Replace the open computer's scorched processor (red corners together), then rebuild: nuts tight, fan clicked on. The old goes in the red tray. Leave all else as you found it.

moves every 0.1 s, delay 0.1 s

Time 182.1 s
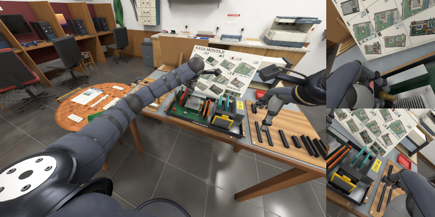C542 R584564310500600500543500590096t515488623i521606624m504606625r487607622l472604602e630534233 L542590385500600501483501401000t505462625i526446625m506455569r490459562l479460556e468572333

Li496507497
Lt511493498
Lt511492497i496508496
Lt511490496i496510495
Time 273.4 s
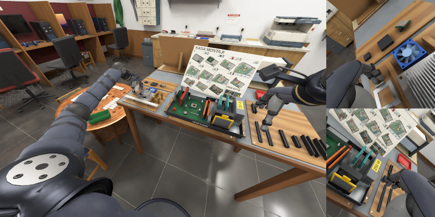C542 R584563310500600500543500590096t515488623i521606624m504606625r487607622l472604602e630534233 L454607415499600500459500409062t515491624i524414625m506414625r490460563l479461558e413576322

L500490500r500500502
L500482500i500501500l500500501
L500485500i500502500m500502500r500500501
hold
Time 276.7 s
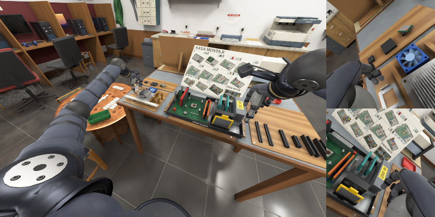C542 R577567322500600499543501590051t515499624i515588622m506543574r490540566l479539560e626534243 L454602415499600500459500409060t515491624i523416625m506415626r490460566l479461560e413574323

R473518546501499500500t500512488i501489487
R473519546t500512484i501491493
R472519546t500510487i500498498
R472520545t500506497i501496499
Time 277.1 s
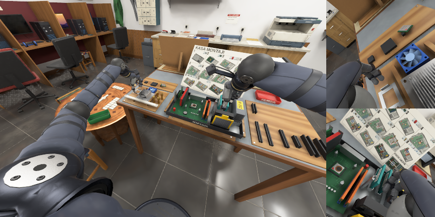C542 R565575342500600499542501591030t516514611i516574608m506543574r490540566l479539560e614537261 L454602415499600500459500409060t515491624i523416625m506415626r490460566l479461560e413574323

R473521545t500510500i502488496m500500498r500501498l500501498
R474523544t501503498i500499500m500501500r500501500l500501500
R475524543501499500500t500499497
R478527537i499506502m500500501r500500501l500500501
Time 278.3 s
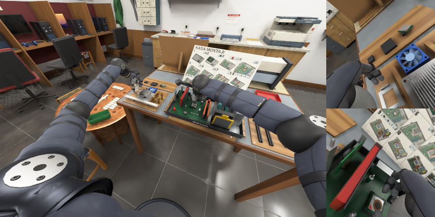C542 R547604371500600500541500591021t517522607i517572608m506544574r490540566l478539560e584551283 L454602415499600500459500409060t515491624i523416625m506415626r490460566l479461560e413574323

R500503499
hold
hold
R500503500
R501505499501501500500
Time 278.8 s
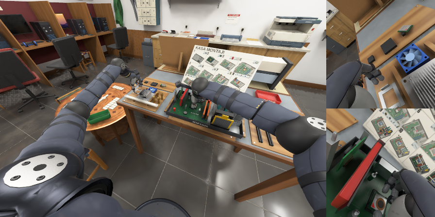C542 R547605371500600500542500591021t517522607i517572608m506544574r490540566l478539560e584552283 L454602415499600500459500409060t515491624i523416625m506415626r490460566l479461560e413574323

R501506499
R500505499
hold
hold
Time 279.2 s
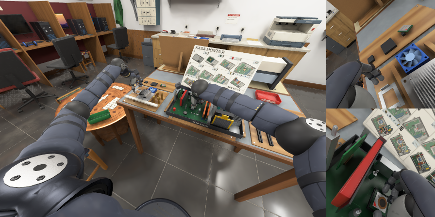C542 R547608371500600501542499591021t517522607i517572608m506544574r490540566l478539560e584553282 L454602415499600500459500409060t515491624i523416625m506415626r490460566l479461560e413574323

hold
hold
R500501500
R500502500
hold
hold
R501502500t500499500
hold
hold
R500503500t499499500
hold
Rt499500500i500501501
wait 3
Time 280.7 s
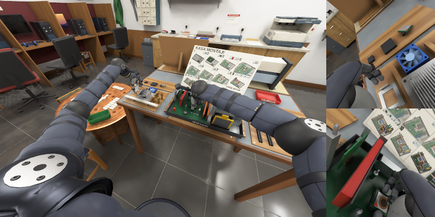C542 R547608371500600501542499591021t516521606i517572607m506544574r490540566l478539560e584554283 L454602415499600500459500409060t515491624i523416625m506415626r490460566l479461560e413574323

Rt500500501
Ri499502502
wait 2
Rt501505500i500496501
hold
Ri501495500
R500503499t500500499i500499499
Rt501503498i501496498m500500498r500500498l501500498
Rm500500497r500500497
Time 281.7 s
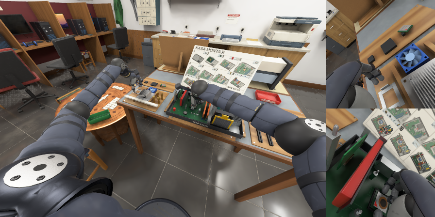C542 R547608371500600501542499591019t517523607i517571608m506544574r490540566l478539560e584554283 L454602415499600500459500409060t515491624i523416625m506415626r490460566l479461560e413574323

Rm500500497l501500497
Rm500500497r500500497
Rm500500497r500500497l500500498
Rm500500497l500500498
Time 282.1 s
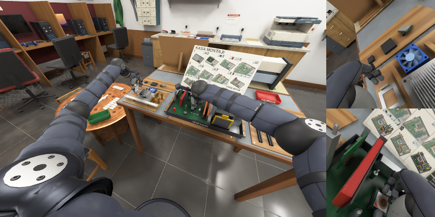C542 R547608371500600501542499591019t517523606i517571607m506544570r490540563l479539557e584554282 L454602415499600500459500409060t515491624i523416625m506415626r490460566l479461560e413574323

Rm500500497r500500497l500500498
R500500500
R500496500m500500497r500501498l500501498
R500490500
R500486499501500500500
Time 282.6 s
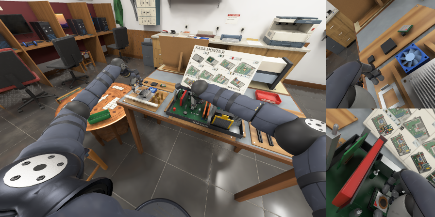C542 R547608371500600501542499591019t517523606i517571607m506544567r490540559l479540554e584553282 L454602415499600500459500409060t515491624i523416625m506415626r490460566l479461560e413574323

R500482499t499503499m500501499r499501499l500501499
R500478500
R500480500
hold
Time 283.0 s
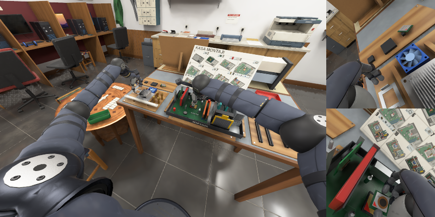C542 R547600371500600502542498591019t517523606i517571607m506544565r490542558l478541553e585549282 L454602415499600500459500409060t515491624i523416625m506415626r490460566l479461560e413574323

hold
hold
R500500500
Li500499500m500501499
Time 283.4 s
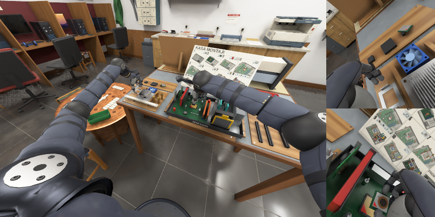C542 R547598371500600502542498591020t517523606i517571607m506545565r490542558l478541553e585548282 L454602415499600500459500409060t515491624i523416625m506415626r490460566l479461560e413574323

Lt500505501i498494501m499512496
Lt500513501i495486501m499530481
Lt500518499i494482499m499537462
Lt500516498i493486497m500528458
Li498493498m501512472
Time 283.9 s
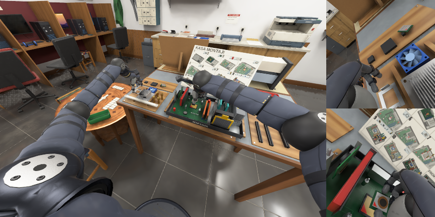C542 R547598371500600502542498591020t517523606i517571607m506545565r490542558l478541553e585548282 L454602415499600500459500409064t515503625i519402626m505445607r490460566l479461560e413574323

Li498498499m501503486
Li499498499m501500493
Lm500500496
hold
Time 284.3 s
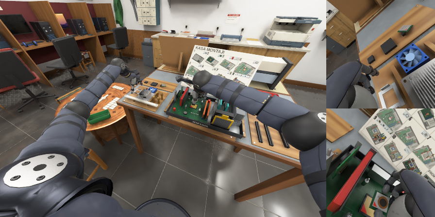C542 R547598371500600502542498591020t517523606i517571607m506545565r490542558l478541553e585548282 L454602415499600500459500409070t515512623i516396624m506457576r490460566l479461560e413574323

hold
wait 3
R503487499 L504490494501497500500t500490501i500506500
R508475498500502500500 L508481488501494502500t500484501i500512501
R521468494500505500500 L514477479502490504500t500485499i500512500
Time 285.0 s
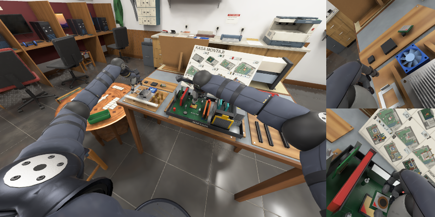C543 R547596371500600501542499591020t517523606i517571607m506545565r490542558l478541553e585547282 L454601414499600501460500408068t515510623i515398625m506457574r490460566l479461560e413574322

R535470490500509500500 L518480472502486505500t500489494i500511492
R547477489500512500500 L521485469502485506500t501489486i500511485
R551486488499513500500 L521487469502485506500t501489484i501511483
R552492488499513500500 L521490469501485507500t500493491i500505492
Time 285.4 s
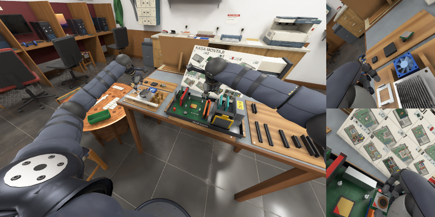C542 R561584368501600502553498585020t517523606i517571607m506545565r490542558l478541553e593541278 L461593404492600503477501403039t515491619i515417618m506457574r490460566l479461560e410573322

R552496487499513500500 L521491470500484507500t499496497i500502499m500500499r500500499l500500499
R553498487500514500500 L522492470500484507500t500498498i500501499m501500500r499500500l501500500
R554500487500514500500 L521493471500485506500t500500499i500501499m500500499r499500500
R553501487499513500500 L517495476499488505500t500498500i500503498m500500498r500500499l500499499
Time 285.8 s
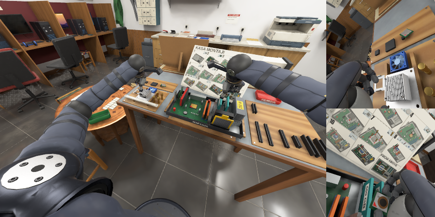C542 R584582363500600501569499572020t517523606i517571607m506545565r490542558l478541553e603539271 L470589391482598502500502400029t515484609i516422610m506457574r490460565l479461559e416574325

R552502487499513500500 L513496482499491504500t500500499i500501499m499500500r501500500l500499500
R552504487500514500500 L507498490499495503500t500499500i500500499
R553505487500514500500 Lt500500498r500500501l500500501
R553505487499514500500 Lm500500501
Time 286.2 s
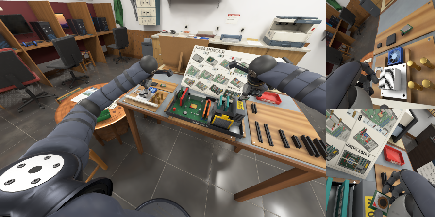C542 R606583357500600500582500557020t517523606i517571607m506545565r490542558l478541553e610540265 L475587383476597499514503401027t516483608i516424608m506457574r490460565l479460559e423574328

R552505487499513499500
R551507488500513499500
R552508488500513500500
R552508487500513500500
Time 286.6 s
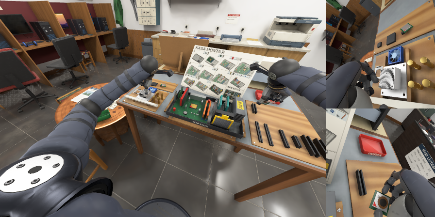C542 R629585352500600500592500540020t517523606i517571607m506545565r490542558l478541553e615541261 L475587383476597499514502401027t516483606i516423608m506457574r490460566l478460560e424574328

R550508487500513500500
R542507489500511499500
R531505492500508499500
R517502496500505500500
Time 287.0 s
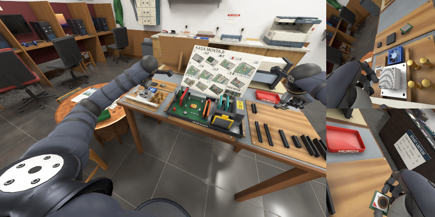C542 R650589347500600499598501522020t517523606i517571607m506545565r490542558l478541553e615543261 L475587383476597499514502401027t516483606i516423608m506457574r490460566l478460560e424574328

hold
hold
hold
R500500500
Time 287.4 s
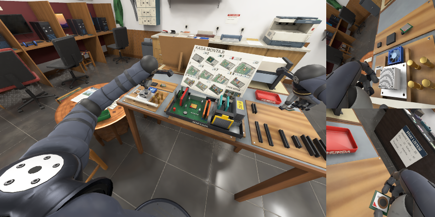C542 R655589346499600499598501518020t517523606i517571607m506545565r490542558l478541553e614544262 L475587383476597499514502401027t516483606i516423608m506457574r490460566l478460560e424574328

Rt501503499i500496499r500501499 B507500500
B519500500
B533500499
B544500496
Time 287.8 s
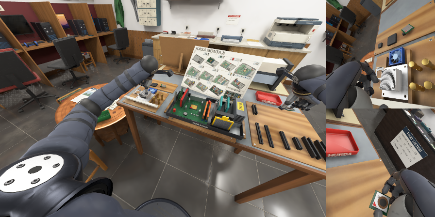C542 R655589346500600500598500518020t517523606i517571607m506545565r490542557l478541552e615544263 L475586383476597499514503401027t516483606i516423608m506457574r490460566l478460560e424574329

B553499496
B559499497
B563500499
B562500501
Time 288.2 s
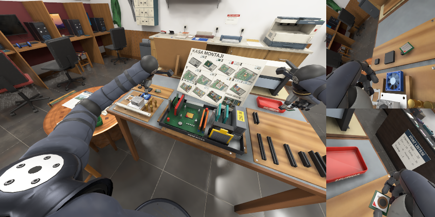C542 R655589346500600499598501518020t517523606i517571607m506545565r490542557l478541552e614544262 L475587383476597499514502401027t516483606i516423608m506457574r490460566l478460560e424574328

B559500500
B552500499
B543500500
B531500500
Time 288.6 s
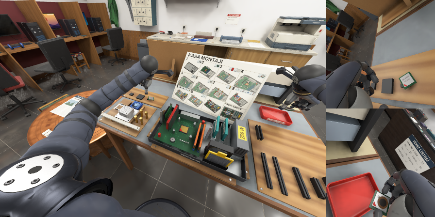C543 R654590346499600499598501518020t517523606i517571607m506545565r490542557l478541552e614544261 L475587383476597498514502401027t516483606i516423608m506457574r490460566l478460560e423574327

B517500500
hold
hold
hold
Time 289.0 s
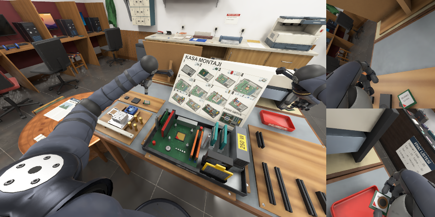C543 R654590345499600499598501518020t517523606i517571607m506545565r490542557l478541552e614544261 L475587383476597498514502401027t516483606i516423608m506457574r490460566l478460560e423574327

hold
hold
hold
hold
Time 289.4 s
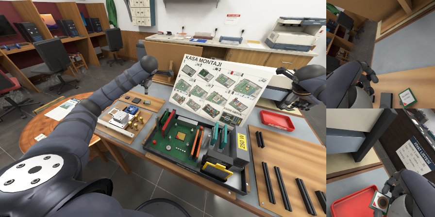C543 R655590346499600499598501518020t517523606i517571607m506545565r490542557l478541552e614544261 L475587383476597498514502401027t516483606i516423608m506457574r490460566l478460560e424574328

hold
hold
R499512500500501500500
R499523499t499503499
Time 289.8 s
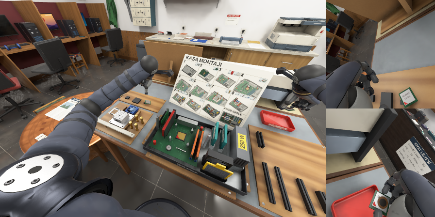C542 R655590346500600499598501518020t517523606i517571607m506545565r490542557l478541552e614544262 L475587383476597499514502401027t516483606i516423608m506457574r490460566l478460560e424574328

R499529499501502500500
R499529499501502500500
R499528499
R499524500
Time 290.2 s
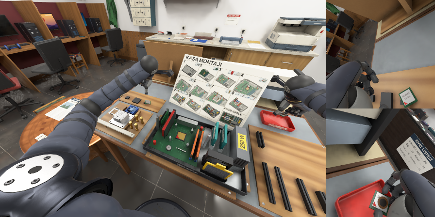C542 R654601346499600500599501515020t517523606i517571608m506545565r490542557l478541552e615549261 L475587383476597499514502401027t516483606i516423608m506457574r490460566l478460560e424574328

R500519500
R500516500
R500513500
R499510500
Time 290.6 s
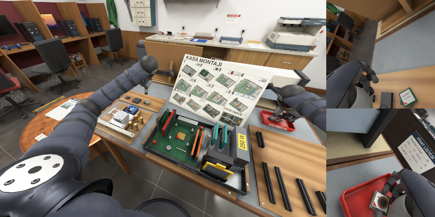C542 R654610345500600500599500515020t517523606i517571608m506545565r490542557l478541552e615554262 L475587383476597499514502401027t516483606i516423608m506457574r490460566l478460560e424574328

R500506499
hold
hold
hold
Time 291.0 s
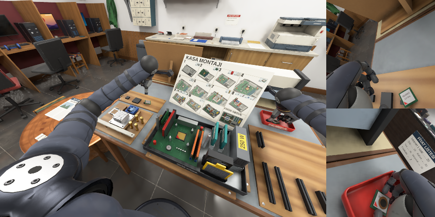C542 R654612345500600500599500515020t517523606i517571607m506545565r490542557l478541552e615555262 L475587383476597499514502401027t516483606i516423608m506457574r490460566l478460560e424574328

Rt500502500i501498500
R500501500t500500501i500499500
Rt500498500i500502500
Rt500497500i499503500
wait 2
Rt500498500i500502501
Ri500502501
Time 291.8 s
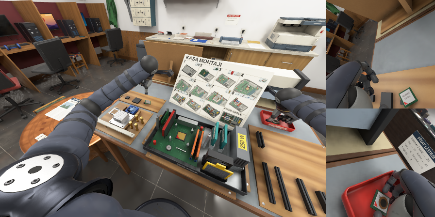C542 R654612345500600500599500515024t517520606i517573607m506545565r490542557l478541552e615555262 L475587383476597499514502401027t516483606i516423608m506457574r490460566l478460560e424574328

Rt499499500i499503501
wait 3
R500495500
R500485500
R500475500m500499502r500500502l500500502
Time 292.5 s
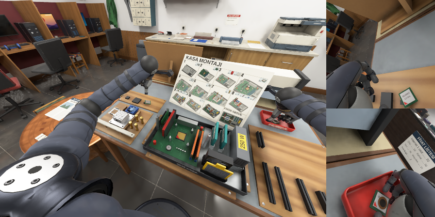C542 R654611345500600500599500515026t516519606i516575608m506545565r490542557l478541552e615555262 L475587383476597499514502401027t516483606i516423608m506457574r490460566l478460560e424574328

R500470500i500499500m500499505r500500503l501498503
R500467500m500500506r500500504l500499503
R500467500m500500506r500498505l501498503
R500469499m500500505l501498503
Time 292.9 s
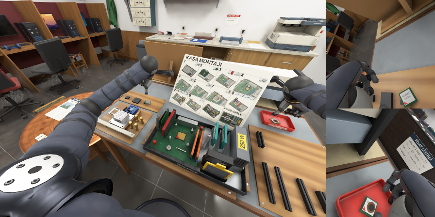C542 R654598345500600500599500515025t516519606i516575608m506544570r490542561l478540555e615549261 L475587383476597499514502401027t516483606i516423608m506457574r490460566l478460560e424574328

R500472500r500498503l501499503
R500480500r500500502
R500490500m500500501r500500502
Rt501500500l500500501
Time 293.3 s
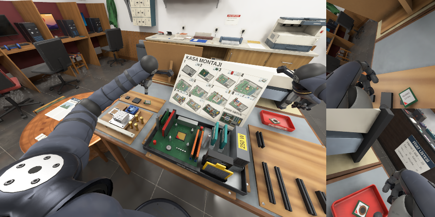C542 R654588345500600500599500515025t516519606i516575608m506544574r490540565l479539559e615543261 L475587383476597499514502401027t516483606i516423608m506457574r490460566l478460560e424574328

R500500500l500500501
hold
L500504500
L500512500
L500518500
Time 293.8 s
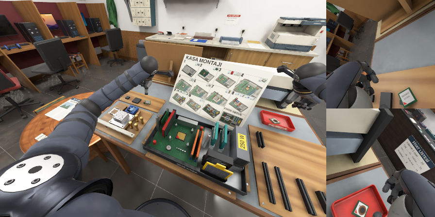C542 R654588345500600500599500515025t517519606i516575608m506544574r490540566l479539560e614543261 L475588383476597499514502401027t516483606i516423608m506457574r490460566l478460560e424574328

L500520500
L500521500
L500520500
L500520500
